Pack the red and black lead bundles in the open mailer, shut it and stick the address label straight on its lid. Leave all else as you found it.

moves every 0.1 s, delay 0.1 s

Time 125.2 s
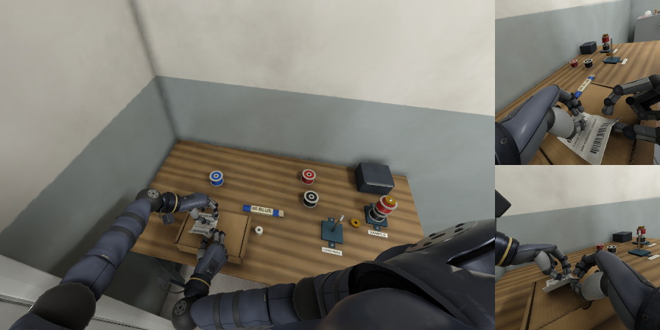C550 R468675321473554580577463552014t516539623i523568623m506568625r490540566l479539559e536633271 L468679339538591481425518437013t515467624i524439625m507439625r490460566l479461559e421614263 E476550

R501497487499494500500t499478498e513503489
R502495482500492500500t499491499m500501500e518504486
R503494480500490500500t500507501
R507488484500488500500t500512501 Lt493504501
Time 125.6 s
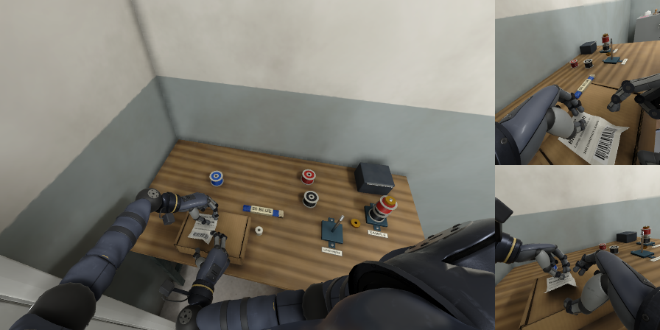C550 R469674316466554577573463558055t515505623i523575625m506575625r490540566l479539559e542634267 L468679339538591481425518437013t515467624i524439625m507439625r490460566l479461559e421614263 E476550

R514480491500486500500t500510501
R519473497500484501500 L500502500
R520471497500484501500t500503500 L500495500
R520470497501484500500e546488522 L489491497
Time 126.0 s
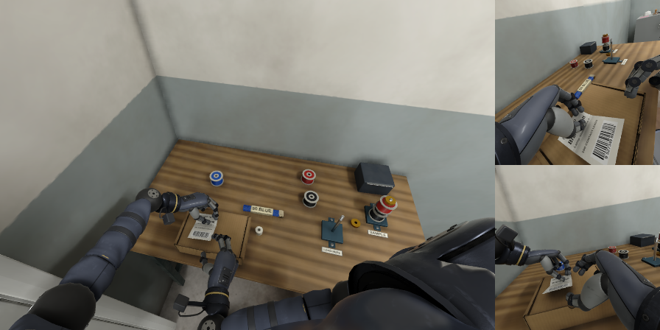C550 R474665310451555568559464572043t515517624i523575625m506575625r490540566l479539559e559634270 L468679339538591481425518437013t514467625i524439625m507439625r490460566l479461559e421614263 E476550

R519470497501484500500t500501500e544484524 L471493492t501501500
R514476497501488500500 L468500490t505498499
L483507494t506497499
R501498500500499501500 L497510498
